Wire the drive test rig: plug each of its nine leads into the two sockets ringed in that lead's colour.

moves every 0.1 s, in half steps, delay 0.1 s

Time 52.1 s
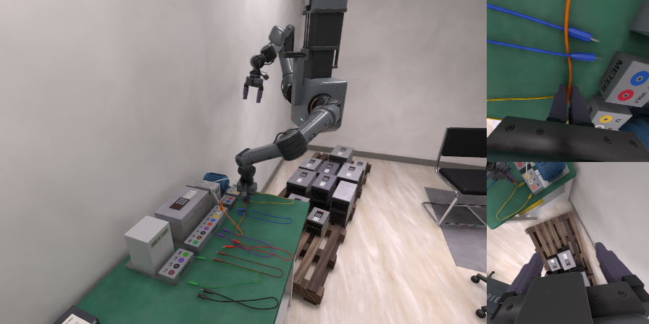C526 R509586628483598492426493567094e559509702 L498699530498598520406491532010e542592469

hold
L502500499500500500500
L500500500
hold
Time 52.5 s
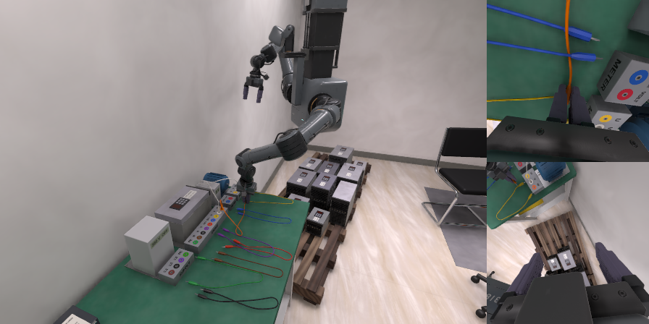C526 R509586628484598492426493567094e559509703 L499699530498598521406491533010e542592469

hold
L514500493501488497500
L533500486501474496500
L551500477500464494500
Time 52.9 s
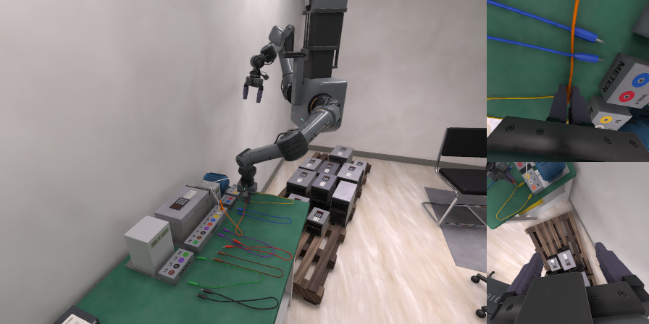C526 R509586628484598492426493567094e559509703 L502699529497598521403492523010e545593466

L561502474501460491500
L563508473501462491500
L555512476501466491500
L537518485502478493500
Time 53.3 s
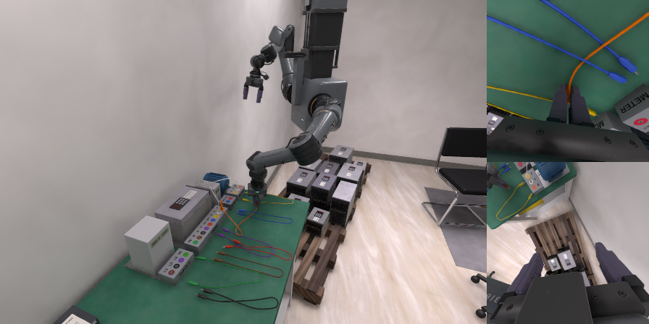C526 R509586628484598492426493567094e559509703 L515700523498598520400499495010e556594460

L518522491501488497500
L508516497
hold
hold
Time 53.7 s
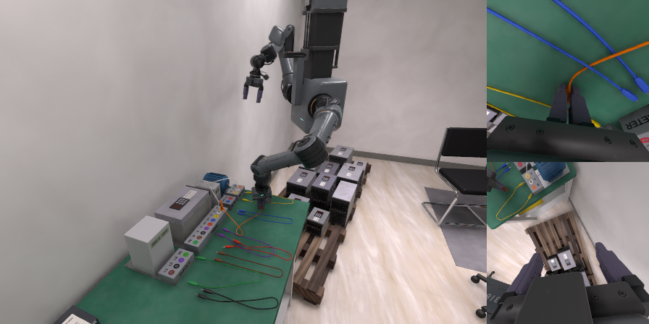C526 R509587628484598492426493567094e559509703 L517703522498598521401500490010e558595459

L500500500
hold
hold
hold
L500500500500500500540
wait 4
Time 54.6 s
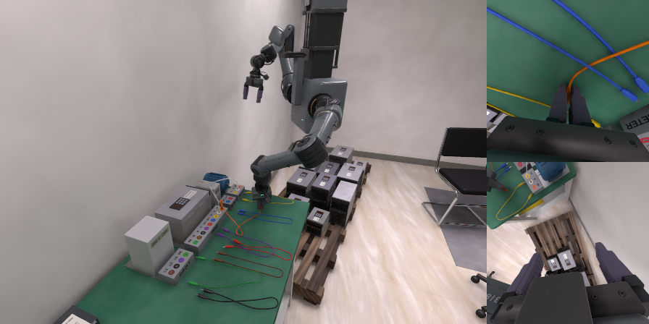C526 R509586628484598492426493567094e559509703 L517703522498598521401500490017e558595459

hold
hold
hold
L500494500
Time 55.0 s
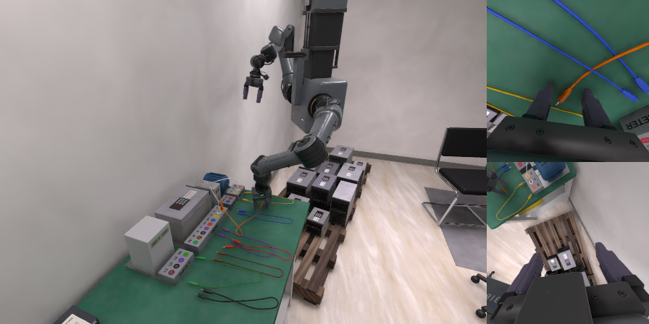C526 R509586628484598492426493567094e559509703 L517703522498598521401500490050e558595459

L500482500
L499466498
L499452498
L500446500
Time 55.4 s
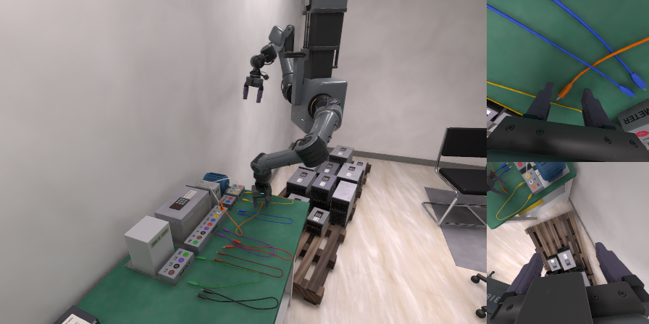C526 R509586628484598492426493567094e559509703 L517698522498598521401500490050e560592458

L500446500
L500454500
L500464500
L500476500
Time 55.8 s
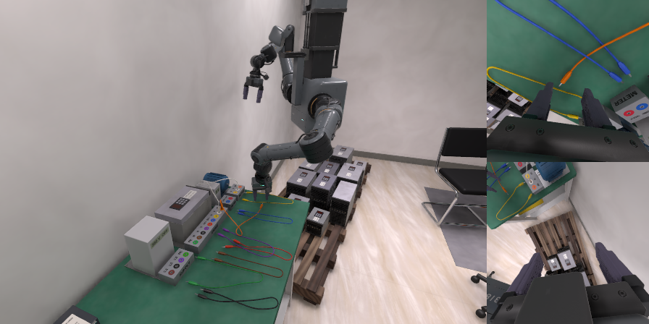C526 R509587628484598492426493567094e559509703 L517687522497598521401500490050e562588456

hold
hold
hold
hold
hold
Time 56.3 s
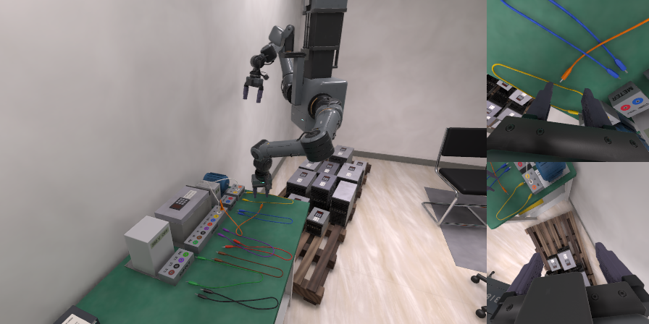C526 R509586628484598492426493567094e559509703 L517685522498598521401500490050e563588456

L499500503
hold
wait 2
L500476500500494500468
L496450499497484499500
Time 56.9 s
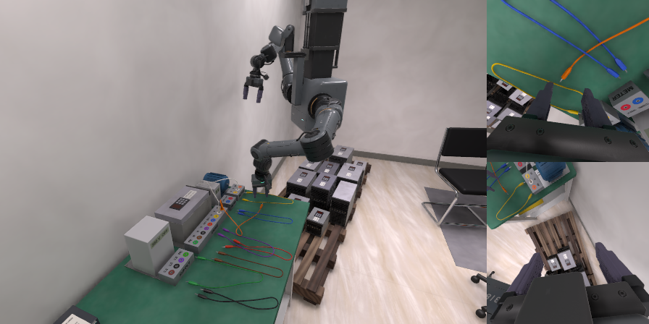C526 R509586628484598492426493567094e559509703 L517684523498598521401500489050e563587456

L485432495497468497500e499468498
L473428491497452497500e497464499
L459442487497438497500
L452466485499430496500
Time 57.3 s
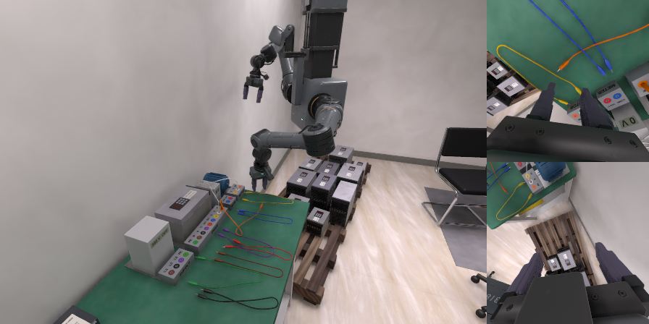C526 R509586628484598492426493567094e559509703 L514671521494598518406501467036e563582455

L446488486501426497500
L443506482501426497500
L443534484500430500500
L448560487499434504500e471522515
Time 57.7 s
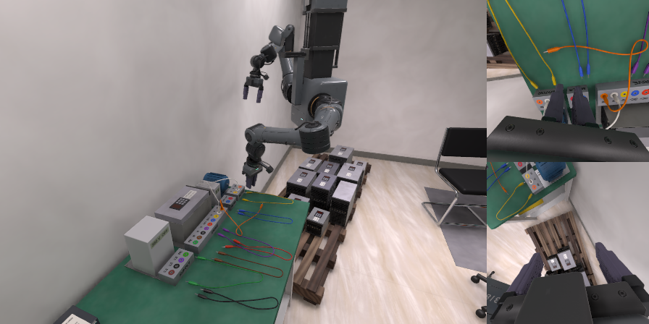C526 R509586628484598492426493567094e559509702 L501668517487598512442503418018e557582458

L465576491499454504500
L481578494499474504500
L492564496498488505500
L499544498
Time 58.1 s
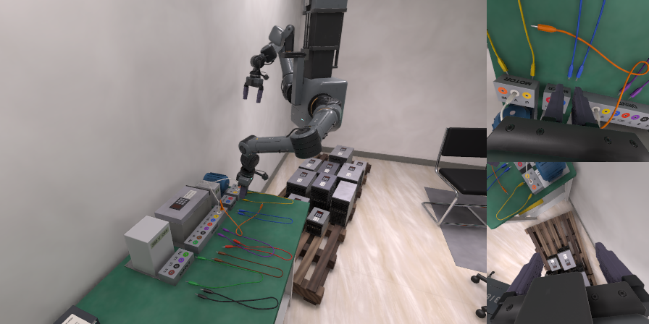C526 R509586628484598492426493567094e559509702 L494682516482598507468501405018e553588460

L500524500
hold
hold
hold
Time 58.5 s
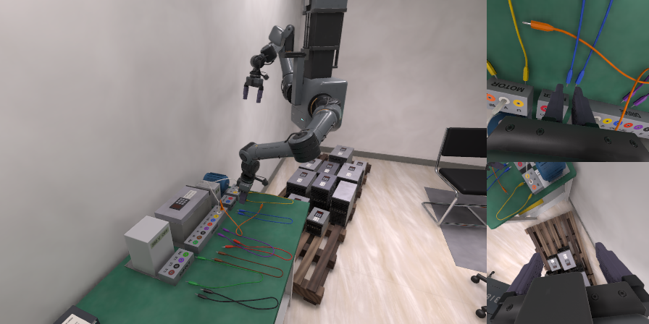C526 R509586628484598492426493567094e559509702 L494688516481598506470500405018e553591461

L502512499
L499526498
L500540500
L500546500
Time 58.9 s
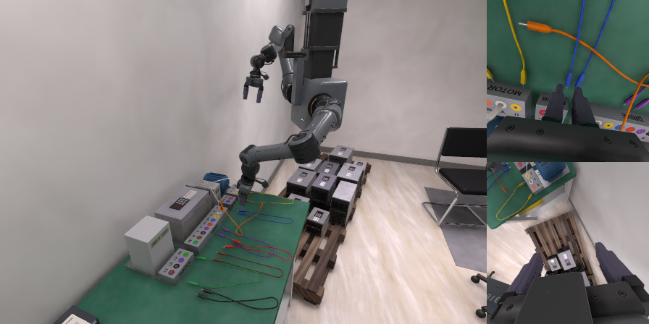C526 R509586628484598492426493567094e559509703 L494693515481598506470500405018e552593462

L502544499
L500538500501500502500e496514506
L500530500e497508503
L500520500
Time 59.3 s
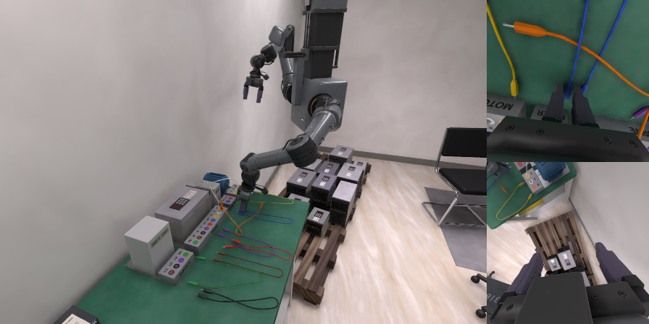C526 R509587628484598492426493567094e559509703 L494702516480598506470500405018e552596463

L500510500
hold
L499502496500500500482
hold
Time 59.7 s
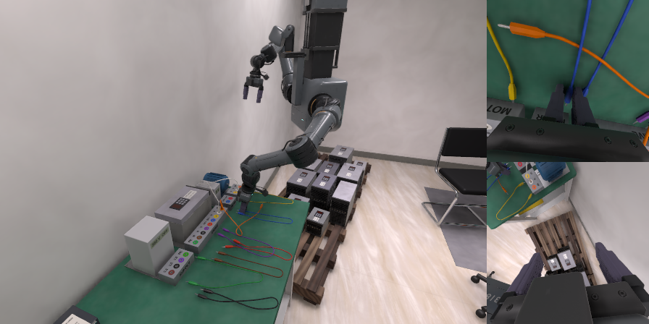C526 R509586628484598492426493567094e559509703 L494703516480598507469500405018e551597463

hold
hold
hold
hold
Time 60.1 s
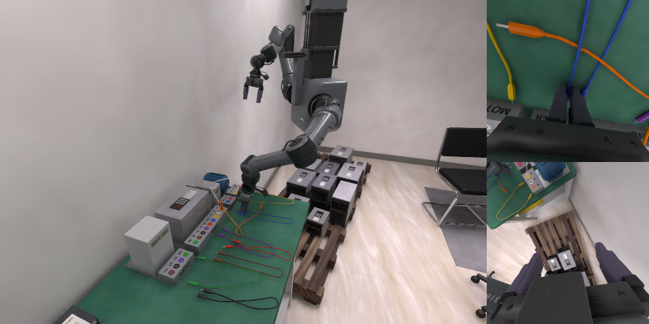C526 R509587628484598492426493567094e559509702 L494703516480598507469500405010e551597463

hold
hold
L501472497499504503500
L504442492498514507500
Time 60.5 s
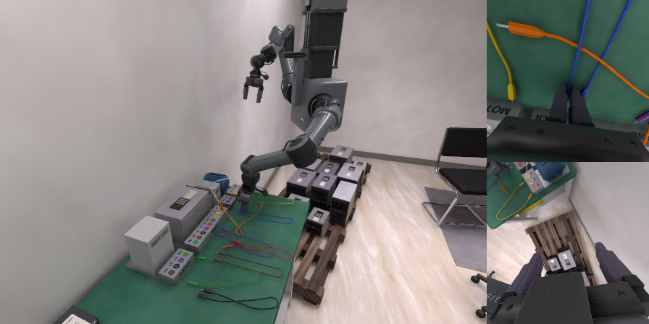C526 R509586628484598492426493567094e559509702 L494703516480598507469500405010e551597463

L507426483497536514500
L509424473494558524500
L512436468489568529500
L513450466484572533500
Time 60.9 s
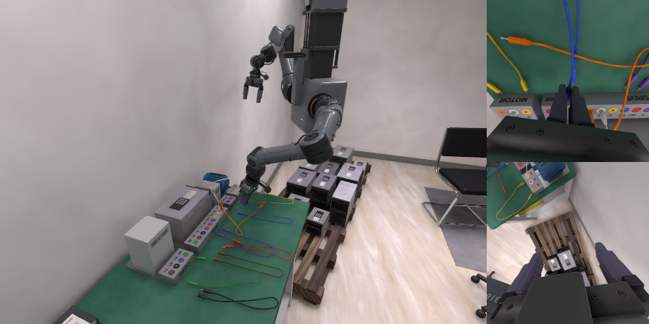C526 R509586628484598492426493567094e559509703 L496685510467594512436487424010e567589454

L508460463481572537500
L500464460478570538500
L494466453474568539500
L486468450471568542500
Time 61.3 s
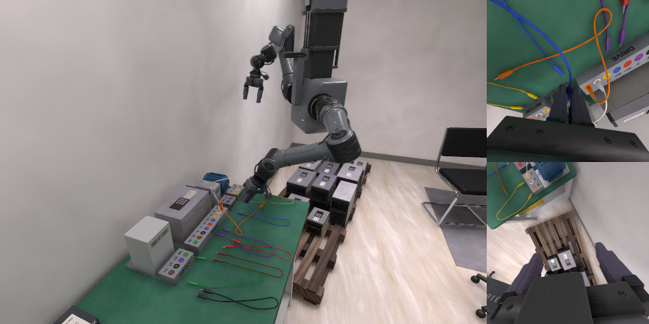C526 R509586628484598492426493567094e559509703 L496677501450585519415457470010e588585450

L478472444467566544500
L471472438464562543500
L464474434461558544500
L460478436458556547500
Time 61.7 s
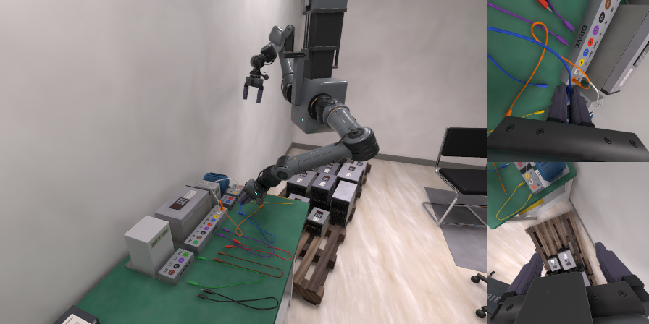C526 R509586628484598492426493567094e559509703 L491671490437573525428433517010e597584449

L456482448456554548500
L454484461454550549500
L449488476450546550500
L447492489450542550500e460510500
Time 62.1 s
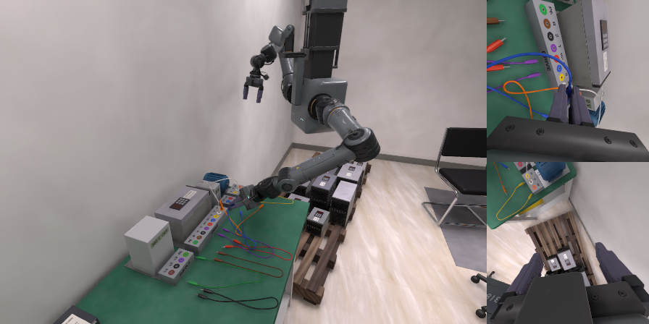C526 R509586628484598492426493567094e559509702 L480667479423555531477430567010e596585449

L444496505448540551500
L442498517444536552500
L444512527442532553500
L443522531444528552500
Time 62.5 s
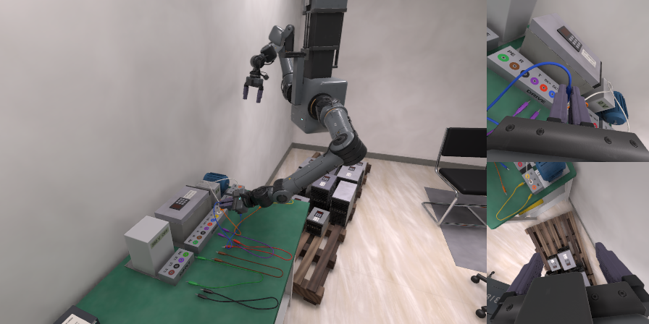C526 R509587628484598492426493567094e559509702 L468668482414537535521463590009e583590451

L449546529451520546500
L461564522460514538500
L480562516477508523500e442558534
L492550507491502510500
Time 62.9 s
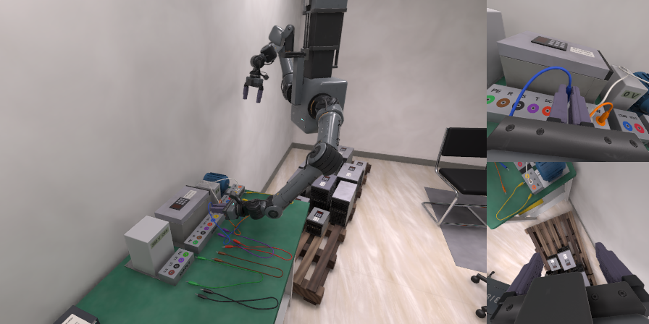C526 R509586628483598492426493567094e559509702 L459678487410524537538497593009e571601456

L496526499
hold
hold
hold
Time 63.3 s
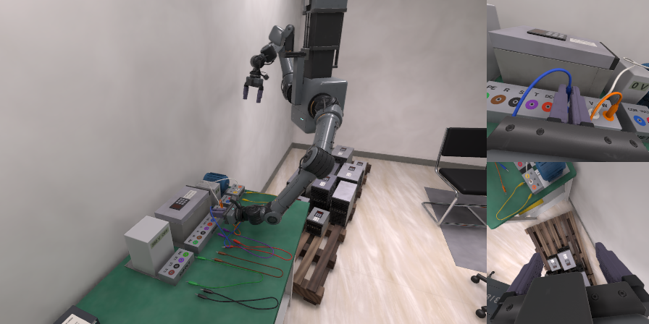C526 R509586628484598492426493567094e559509702 L459683487410522537538500593009e566606459

hold
L500506500
L500512500
L502514499
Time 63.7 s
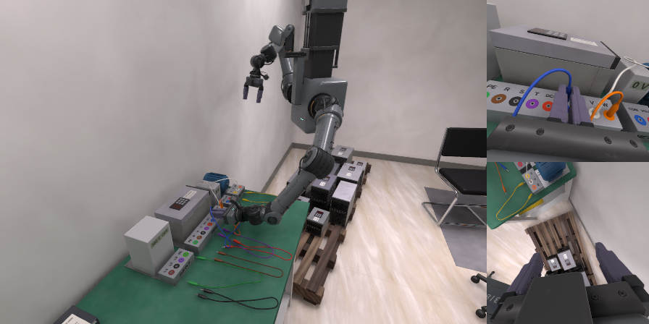C526 R509586628484598492426493567094e559509703 L459684487410523537538500593009e566607460

L503514501
L503514503
L505516502
L507512502
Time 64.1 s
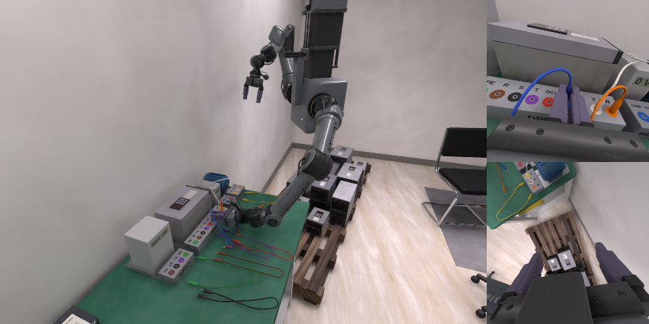C526 R509586628483598492426493567094e559509703 L459686487410522537538500593009e565609461

hold
hold
L505514502
L505524502499500496500
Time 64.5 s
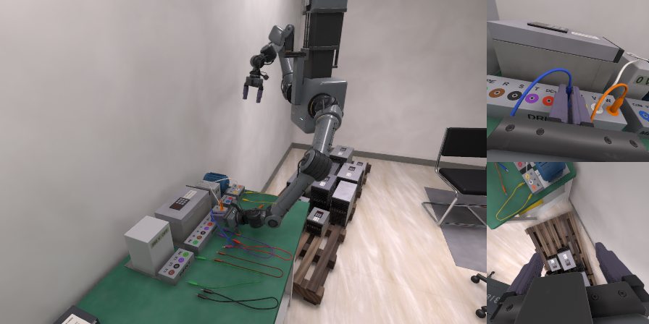C526 R509586628483598492426493567094e559509703 L459687487409521537538500593009e565611461

L505526502498500494500
L508528504
L510524503
hold
